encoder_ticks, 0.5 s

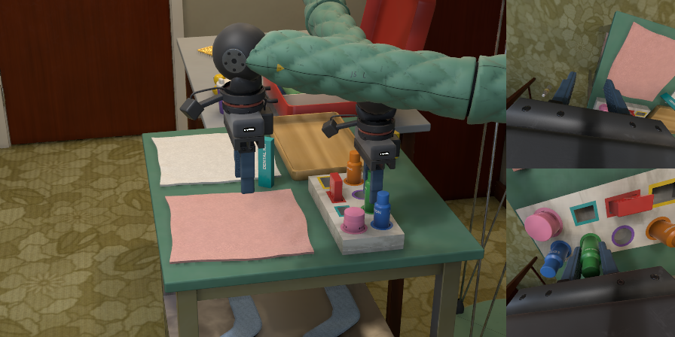R joints 57 2 -95 89 57 -84 91, 559 274 69, 0 0 -100, 0 -100 0, 29. L joints 45 48 -45 86 61 -95 25, 835 454 213, 0 0 -100, 0 -100 0, 50. Torso joints 901. Camera 1027 1651 805, -15 -89 -43, -98 17 -1
2701,2071,962,3066,2694,1093,3083,29,2560,2596,1538,3027,2740,963,2329,50,901

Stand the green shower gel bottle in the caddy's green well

2692,2069,957,3051,2685,1104,3076,23,2560,2596,1538,3027,2740,963,2329,50,901
